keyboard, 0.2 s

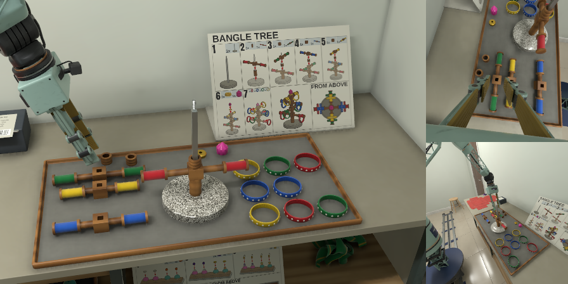R -296 736 1020, 34 94 7, 19 0 -98, 44. Camera 1642, 1 57 82, 100 -1 0

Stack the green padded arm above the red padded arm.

> d2 f8
